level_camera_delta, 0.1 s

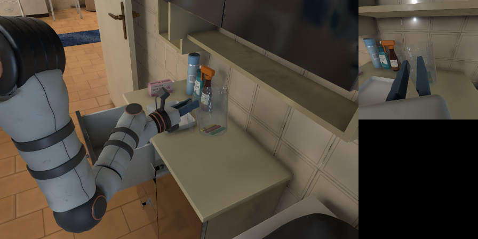R 58 431 650, 78 -6 62, 58 -29 -76, 22. Camera 862, 2 60 80, 100 -3 0

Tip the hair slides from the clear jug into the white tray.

R497497506491491494494
